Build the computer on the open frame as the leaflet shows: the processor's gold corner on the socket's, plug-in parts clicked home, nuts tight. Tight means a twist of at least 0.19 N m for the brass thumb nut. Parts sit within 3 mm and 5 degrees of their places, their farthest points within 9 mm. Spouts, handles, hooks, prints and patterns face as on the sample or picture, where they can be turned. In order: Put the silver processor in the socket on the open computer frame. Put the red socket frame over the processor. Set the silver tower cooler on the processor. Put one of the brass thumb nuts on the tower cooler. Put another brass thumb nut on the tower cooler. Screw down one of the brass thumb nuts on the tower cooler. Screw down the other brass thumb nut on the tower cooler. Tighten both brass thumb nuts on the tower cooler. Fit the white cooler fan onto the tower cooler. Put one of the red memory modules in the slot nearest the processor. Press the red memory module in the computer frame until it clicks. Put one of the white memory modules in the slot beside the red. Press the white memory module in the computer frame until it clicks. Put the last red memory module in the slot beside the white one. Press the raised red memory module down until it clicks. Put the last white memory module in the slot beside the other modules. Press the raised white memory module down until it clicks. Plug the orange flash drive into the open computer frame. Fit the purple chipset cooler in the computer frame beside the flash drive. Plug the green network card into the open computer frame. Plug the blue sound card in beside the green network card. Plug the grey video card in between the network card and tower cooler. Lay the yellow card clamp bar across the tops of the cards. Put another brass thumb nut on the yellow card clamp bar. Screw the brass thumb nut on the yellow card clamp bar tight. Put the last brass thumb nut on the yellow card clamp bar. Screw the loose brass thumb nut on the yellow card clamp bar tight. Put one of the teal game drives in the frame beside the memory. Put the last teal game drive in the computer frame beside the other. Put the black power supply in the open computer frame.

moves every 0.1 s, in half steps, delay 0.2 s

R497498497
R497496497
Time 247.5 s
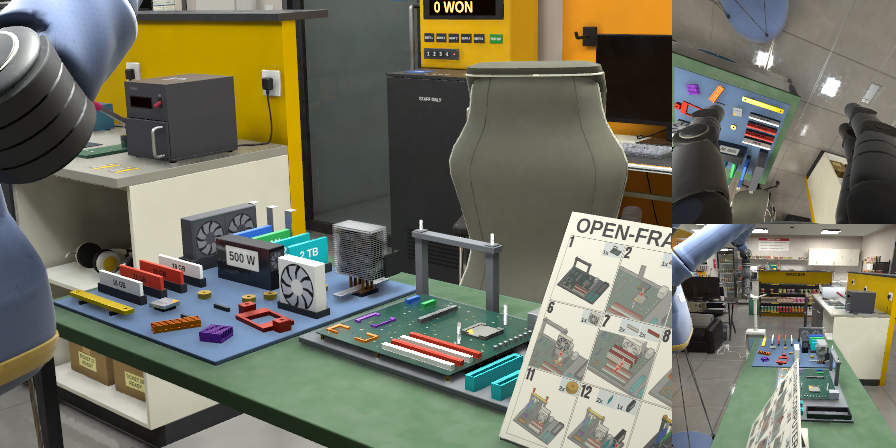C513 R356560680499600500413499549152t500408677i515590678m485590678e449450626

R499488499e500492503
R497478500e500480503
R496466499e500470503
R497460497e500464503
R497450497e500456500
R499440499e500452497
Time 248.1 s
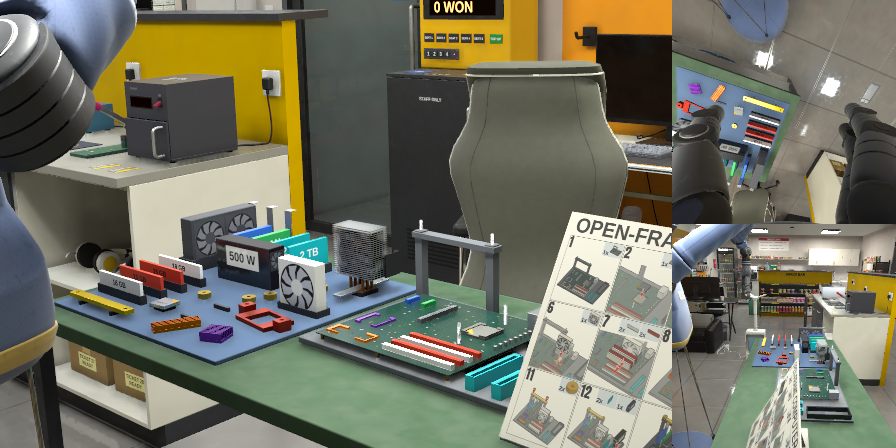C513 R356556680499600500413499549152t500408677i515590678m485590678e449446626

R499446499e500456500
R496454499e500460503
R496458499e500462503
R496460499e500464503
R499458499e501462501
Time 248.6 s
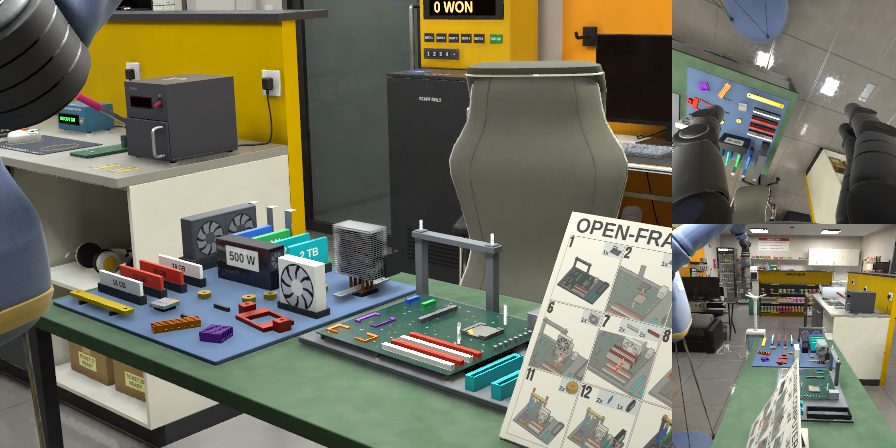C513 R356542680499600500413499549152t500408677i515590678m485590678e449431625

R497458497e500462503
R497454497e501460501
R497458497e500462503
R497456500e500462503
R497458500e500462503
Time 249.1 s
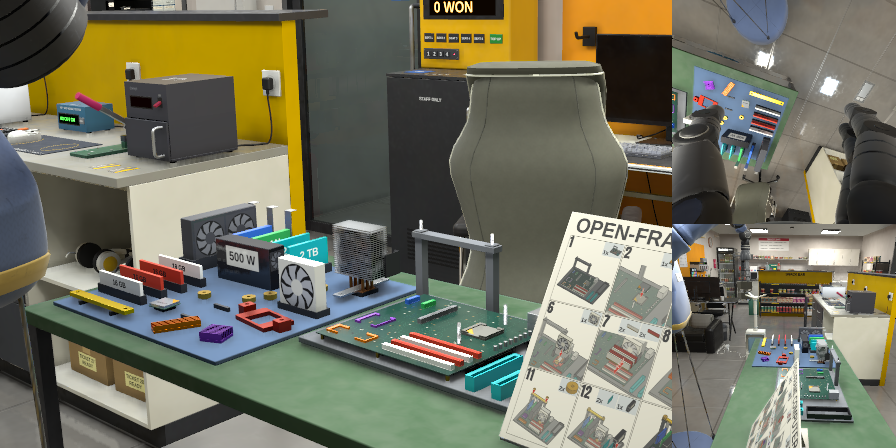C513 R356532680499600500413499549152t500408677i515590678m485590678e449422625

R496456499e500462503
R497458497e501462501
R497460497e500464503
R499460499e502464504
R497456497e500460503
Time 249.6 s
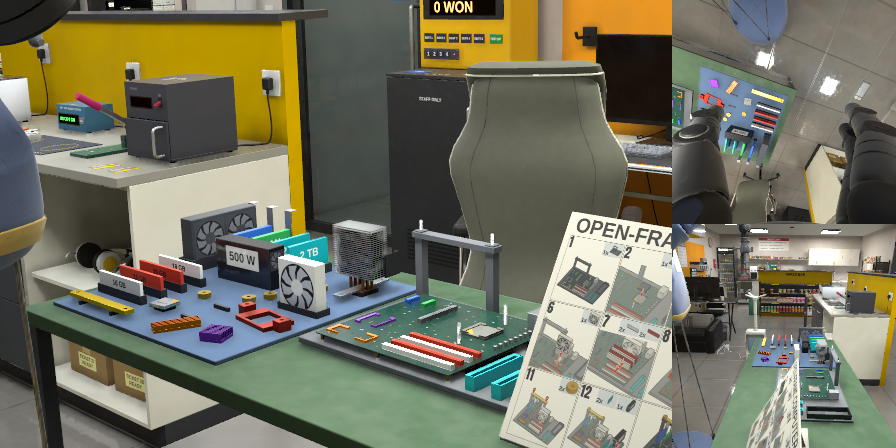C513 R356520680499600500413499549152t500408677i515590678m485590678e449409625

R497454497e501458501
R496454499e500460503
R496458499e500462503
R497464500e502464504
R499474499e502472507
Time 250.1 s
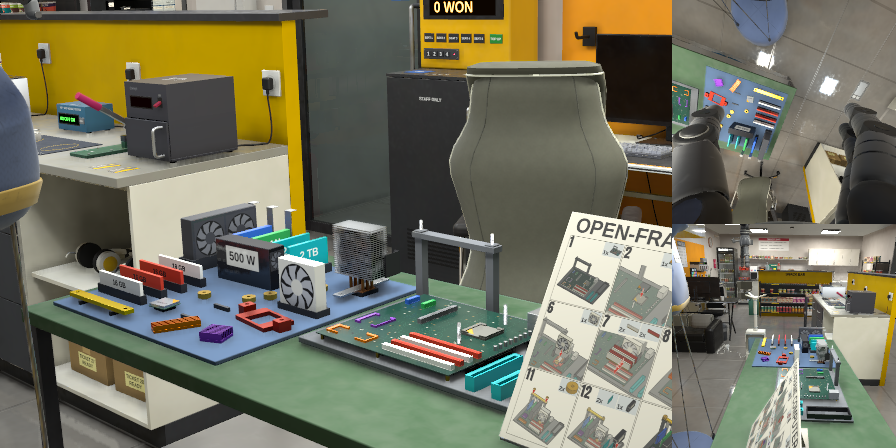C513 R356510680499600500413499549152t500408677i515590678m485590678e449400625

R497484497e503484506
R497494497
hold
hold
hold
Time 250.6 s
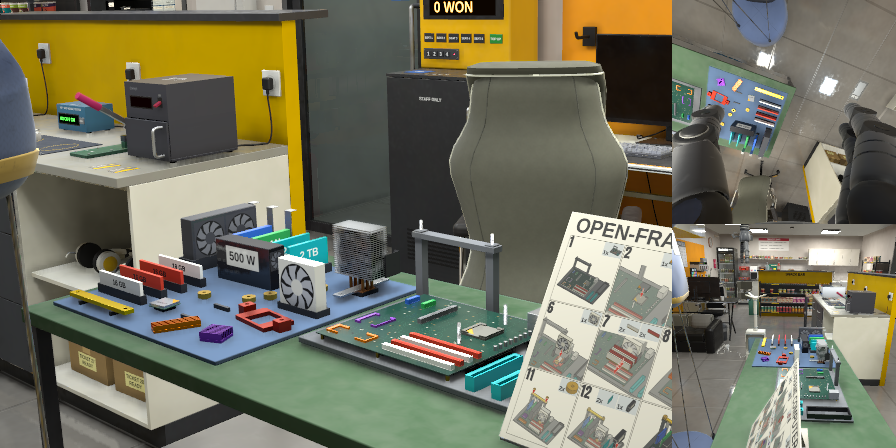C513 R356505680499600500413499549152t500408677i515590678m485590678e449394626

hold
B502501503
B510502512
B521505524
B531508535
B535510540
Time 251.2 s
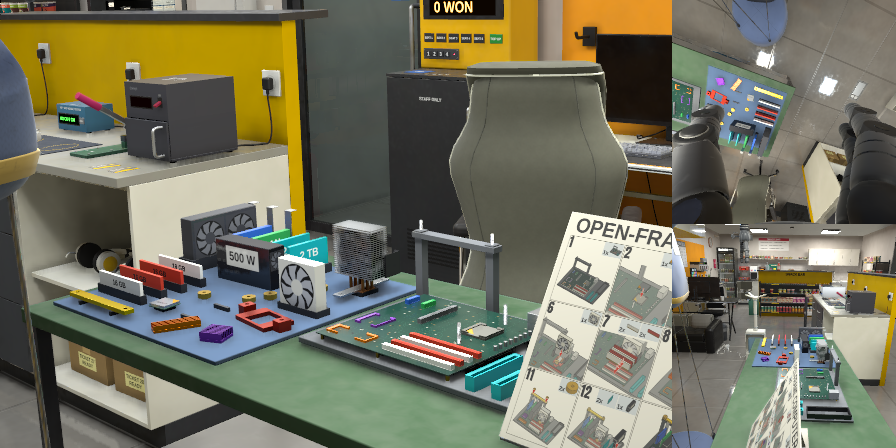C513 R354504682499600501412499547152t500408677i515590678m485590678e447394634

B536509541
B530508534
B520505523
B509502510
hold
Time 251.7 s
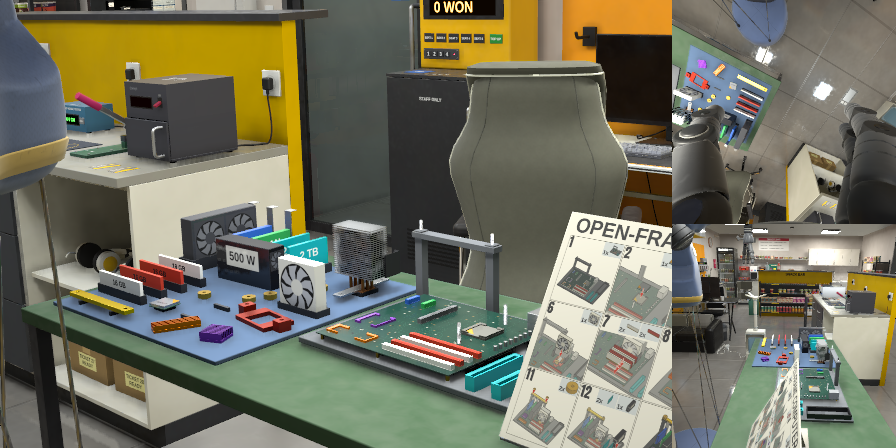C513 R338506701499600499406500535152t500408677i515590678m485590678e437394660

hold
hold
hold
hold
hold
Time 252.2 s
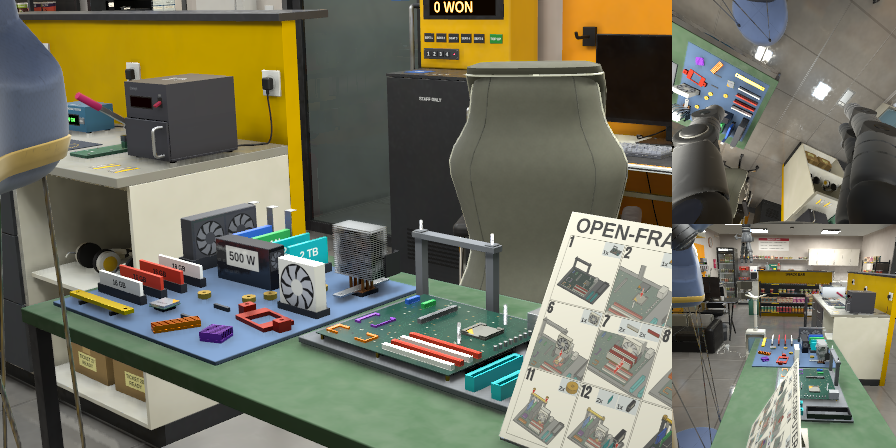C513 R336504698499600501406499534152t500408677i515590678m485590678e437394661

hold
hold
hold
hold
E491507
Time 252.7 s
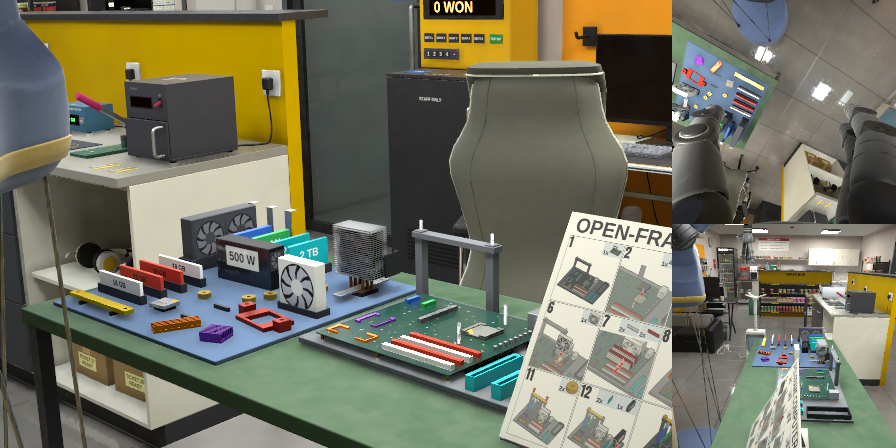C513 R336505700499600500406499534152t500408677i515590678m485590678e437394661

E470522
E447538
E438544
E451535
hold
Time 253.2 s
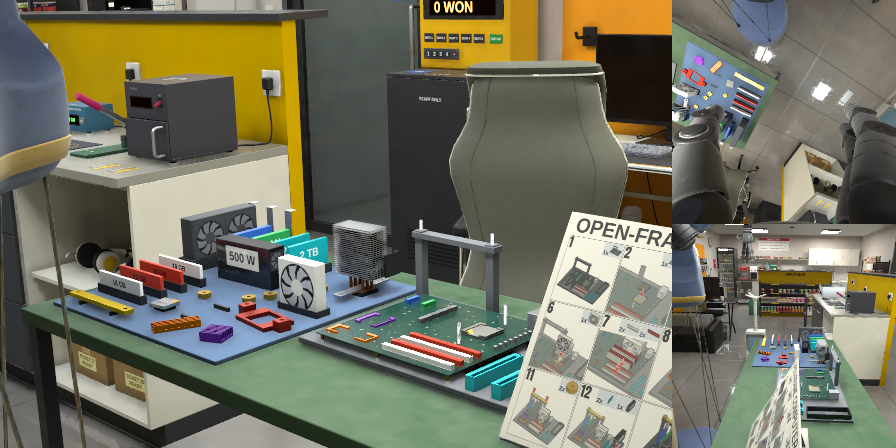C513 R337505700499600500406499534152t500408677i515590678m485590678e437394661

hold
hold
hold
hold
hold
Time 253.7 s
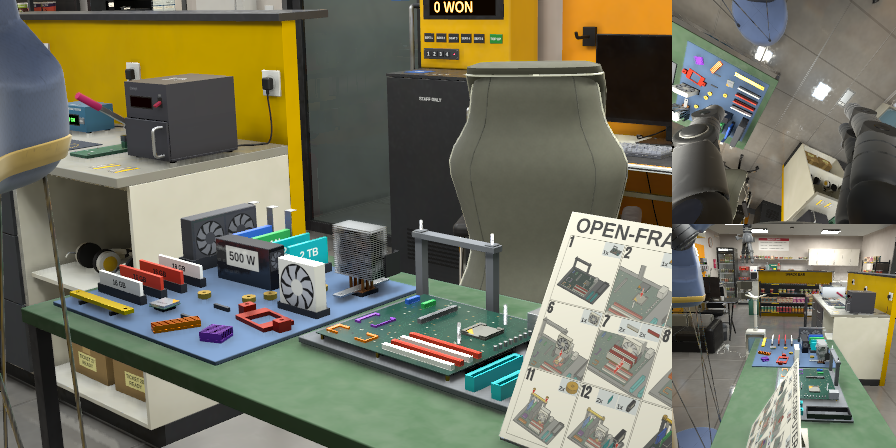C513 R337505700499600500406499534152t500408677i515590678m485590678e437394661

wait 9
R507516498500496500500t500502500i500498500m500498500
R517534497500494500500t500511500i500489500m500489500
R526552499500490500500t500512500i500488500m500488500
R531560498500488500500t500510499i500489499m500489499
R535568496500486500500t500508499i500490499m500490499e531534515
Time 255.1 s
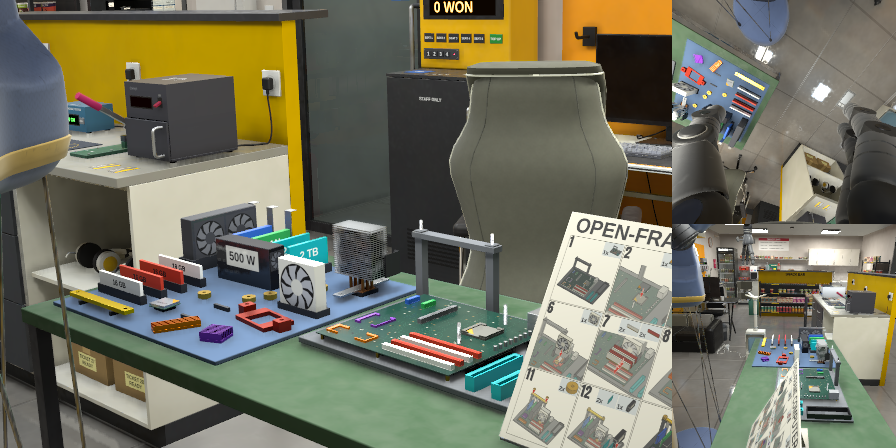C513 R338508700499600500405499532151t500412677i515586679m485586679e439396662

R535570496500484500500t500506500i500489500m500489500e531532515
R535572496500482500500t500506500i500488500m500488500e533536516
R535570496502482501500t500507500i500488500m500488500e533538517
R537574497502482501500t500507500i500488500m500488500e534542515
R537572497502480501500t500508500i500488500m500488500e531542515
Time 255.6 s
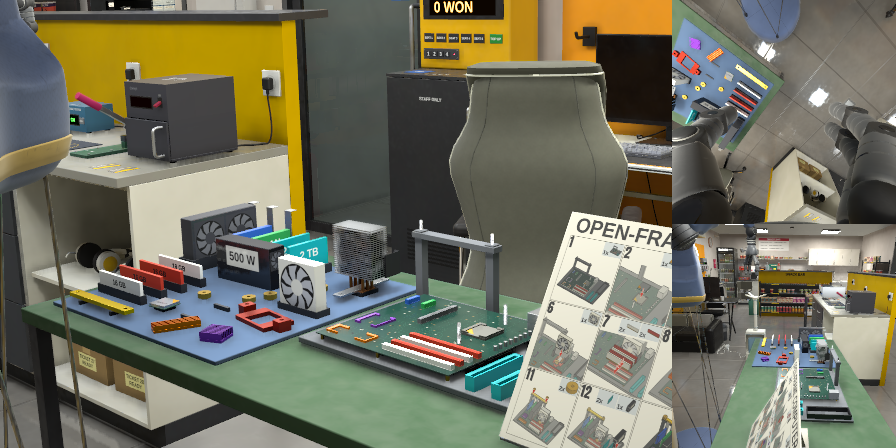C513 R349528699499600500402499517115t500428677i515565678m485565678e448406667

R537574497500480500500t500508500i500488500m500488500e528542516
R536572499500480500500t500509500i500488496m500488496e529540514
R534572498500478500500t500509500i500488491m500488491e529544514
R535572496502478501500t500510500i500487484m500487484e531544513
R535572496500478503500t500510500i500489486m500489486e529542511
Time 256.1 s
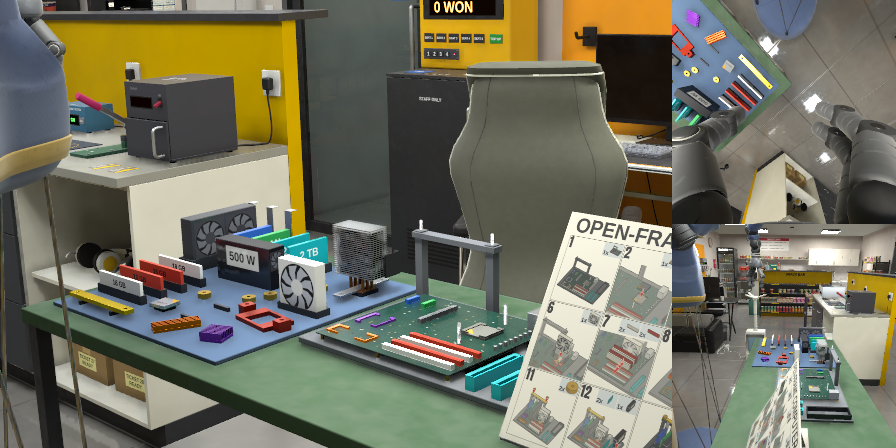C513 R358546699498600500400498501087t500439677i515548677m485548677e454414670

R537572497499478502500t500511494i500496493m500496493
R537572497500478500500t500512488i500498497m500498497
R537572497500478500500t500512484
R535572496502476501500t500512490e524544508
R537572497502476501500t500511498i500492497m500492497e522542507
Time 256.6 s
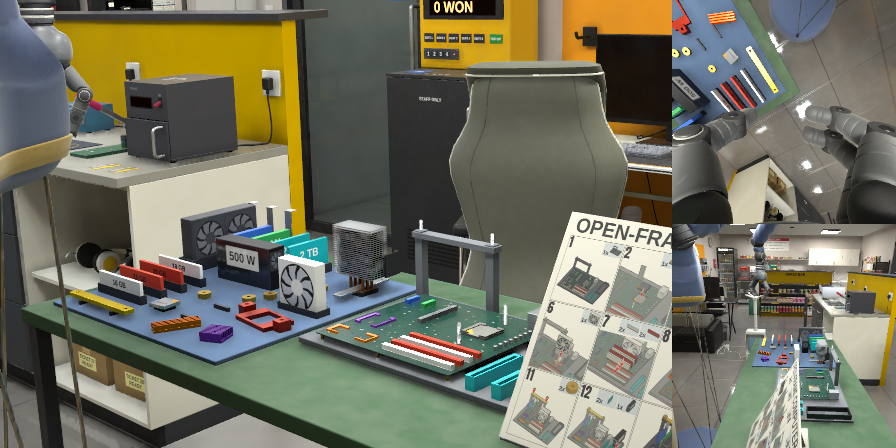C513 R370568699497600499402497479052t500459668i515533661m485533661e462428674

R537572497500478500500t500498502i500499500m500499500e524546508
R537572497499478502500t500498497i500501500m500501500e525546506
R537572497500478503500t500502497i500498500m500498500
R538572498502478501500t500501497i500502501m500502501
R538570496500478500500
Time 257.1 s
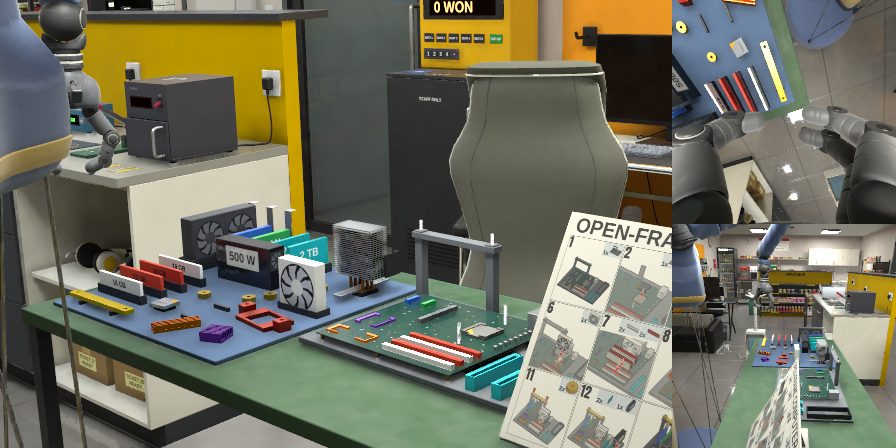C513 R379586699496600498408496461042t500465662i515530659m485530659e466437675

R539568494500478500500t500498499e519546504
R542566491500480500500e524542501
R545564486502480501500e542558494
R547564480502480501500e569588484
R548562476500480500500e582606476
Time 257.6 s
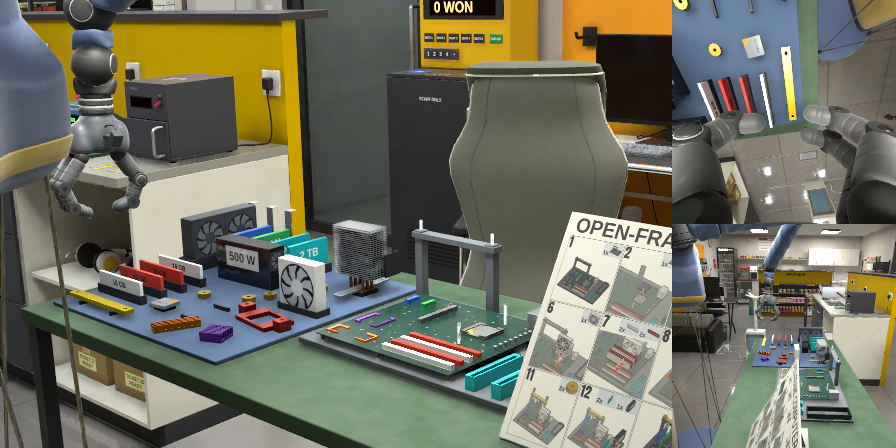C513 R391607697496600497419495442043t500466659i515532660m485532660e475452676

R548560476500482500500e580612469
R548560476501484498500e564592470
R543560475501484498500e549572474
R539556477501484498500e550570470
R535550479500488500500e541562471
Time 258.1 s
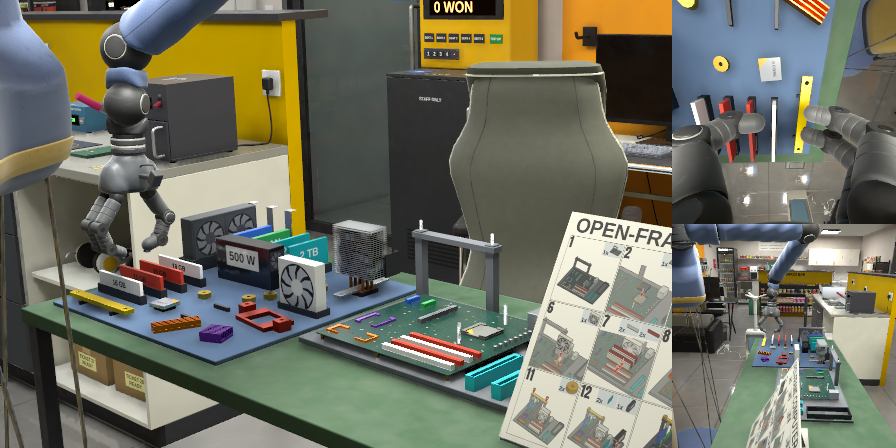C513 R405624691496600496430494429044t500466659i515532660m485532660e492476669

R534544480500490500500e533546475
R527532487503492500500
R519528487500494500500e525536479
R509512494
R502504497
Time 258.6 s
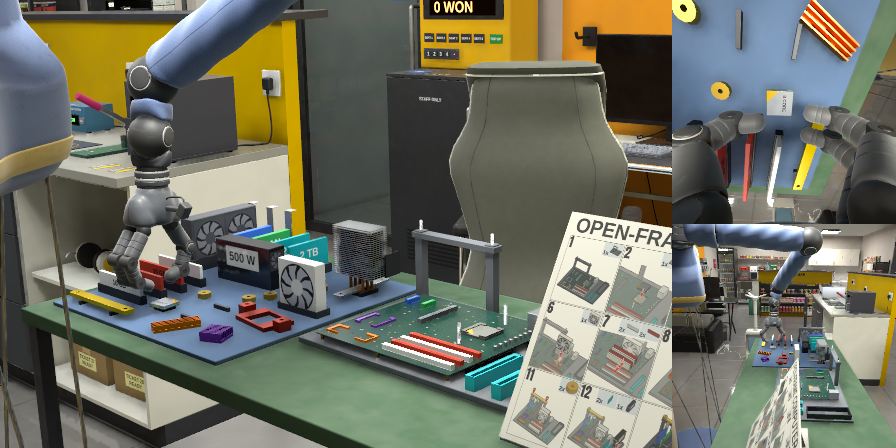C513 R414636687496600496438495422044t500466659i515532660m485532660e501488663

R498498499501500498500
hold
R496498499
R500508500
R503518500502502501500
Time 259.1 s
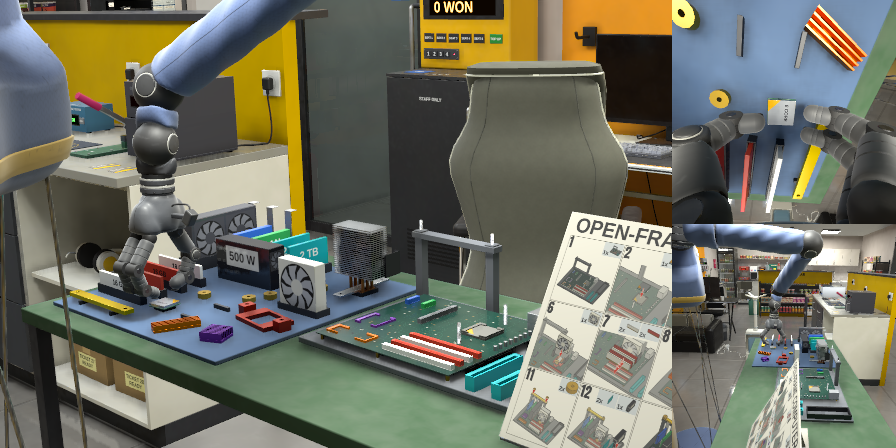C513 R415637686497600496438495422044t500466659i515532660m485532660e501489663

R503520500
R500514497
R498508499501500498500
R498504499
hold
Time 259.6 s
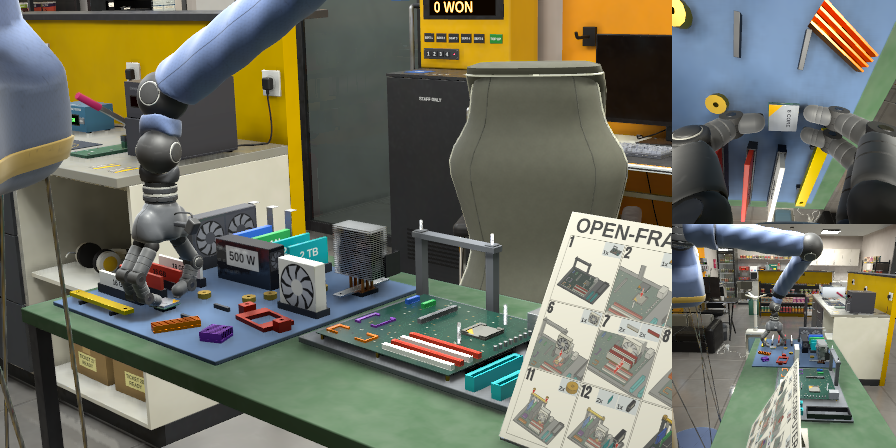C513 R416642686496600496438495422044t500466659i515532660m485532660e501492662

hold
Rt500507500i500495500m500495500
hold
R496498499i500495500m500495500
Rt500503500i500495500m500495500
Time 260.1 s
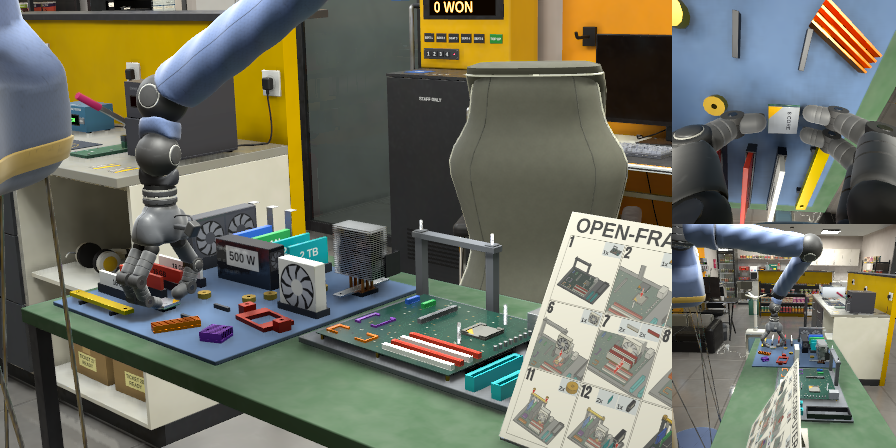C513 R416642686497600497438495422038t500469659i515530660m485530660e501492662

Rt500502500i500495500m500495500
R498498499t500499500i500495500m500495500
Rt500499499i500499499m500499499
Rt500502498i500498498m500498498
R498498499i500500499m500499499
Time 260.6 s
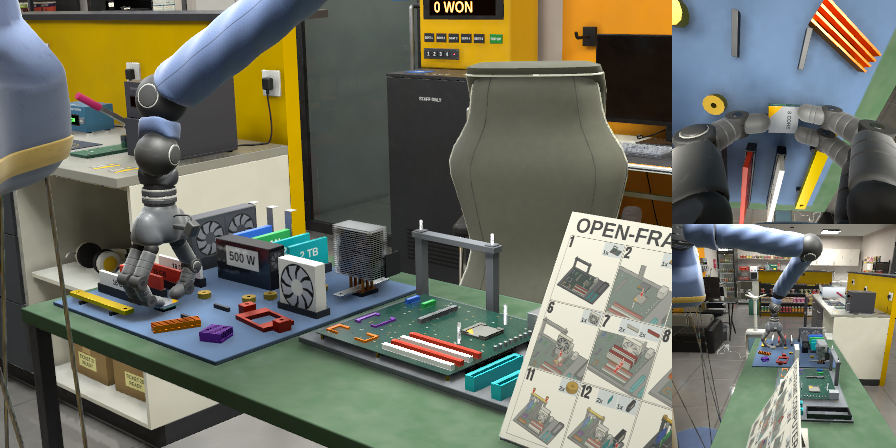C513 R416642686497600497438496422030t500471659i515524661m485524661e501492662

R498496499t500504499i500497499m500497499
R498490499
R497486498
R496478499
R497472498t500504498
R498474499
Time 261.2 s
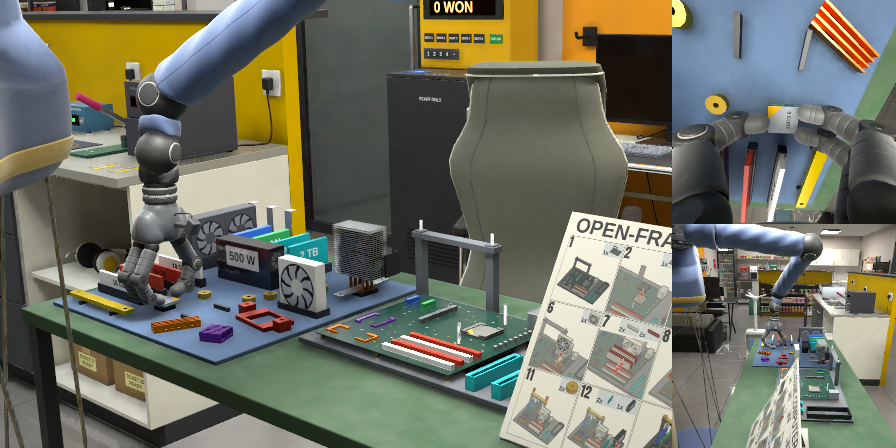C513 R416640686497600497438496422030t500472659i515524660m485525660e502491662

R498486499
R497494500
hold
hold
hold
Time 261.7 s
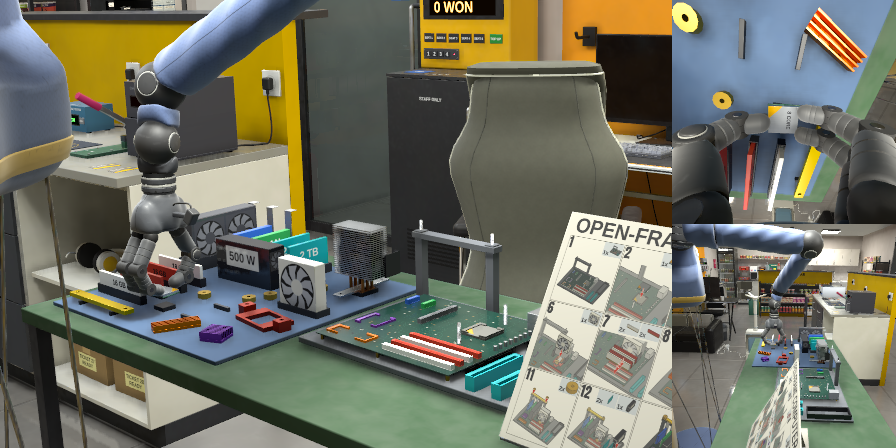C513 R416637686497600497438496422030t500472659i515525660m485525660e502489662

hold
R497496498
hold
R497496498
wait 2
R497488500500488500500
R496482499498476499500
R494486498498470499500e486478512
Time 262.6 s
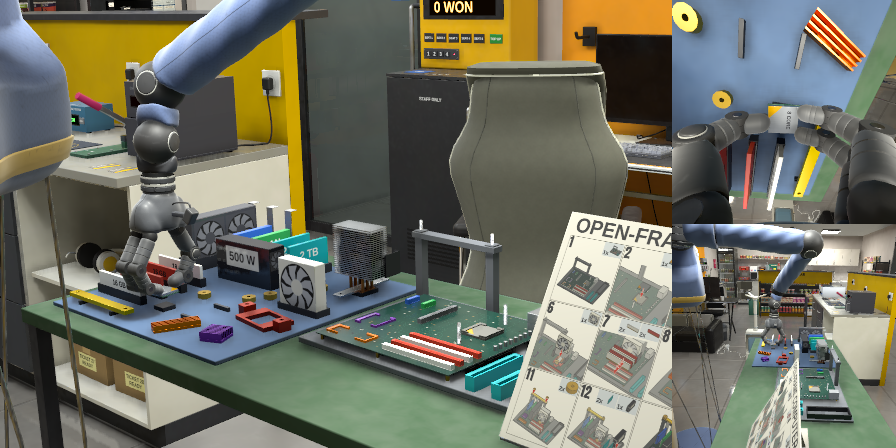C513 R416636686497600497438495421030t500472659i515525660m485525660e502488662

R492498497498470499500
R496506499500470500500
R496512499500468500500e501520498
R498516499500468500500e506538492
R498516499500472500500e501532496
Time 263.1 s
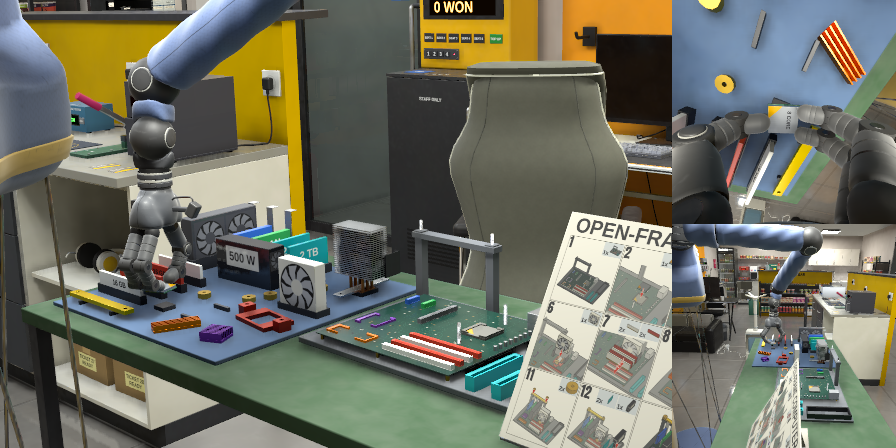C513 R415635686498600495459495409030t500472659i515525660m485525660e499485664

R497508498501482498500e497514500
R496502499
hold
hold
R498508499t500506497i500495498m500495498
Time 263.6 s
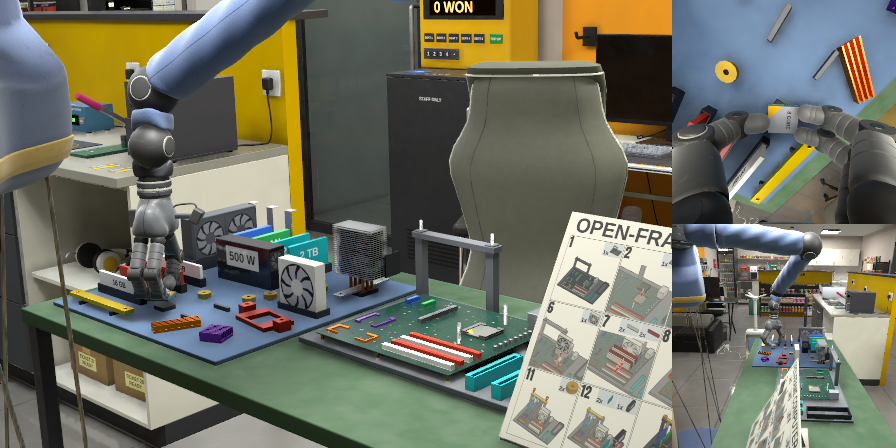C513 R415639686500600495478495403030t500472659i515525660m485525660e499490664

R498516499t500513494i500489496m500489496
R497518500t500519490i500485493m500484493
R497510500t500515493i500488495m500488495
R498504499t500505497i500496498m500496498
Rt500499500i500501500m500501500
